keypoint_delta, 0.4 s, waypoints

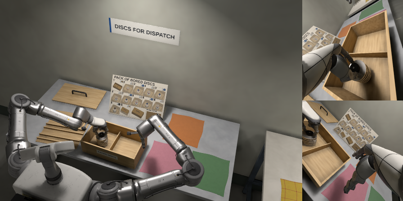R -22 1307 1075, 0 100 0, 3 0 100, 104, tips 9 -10 133, 25 112 135, 6 113 135, -11 113 131. L -299 1434 1210, 0 100 0, -96 0 -29, 18, tips 15 -26 134, 19 -72 136, 7 -49 68, -11 -46 60. Base. Camera 1539, 1 68 73, 100 -2 0

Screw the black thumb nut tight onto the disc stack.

R500500500 L502500499511499508483500491t506465488i503533487m500500500r500500500 B500500500
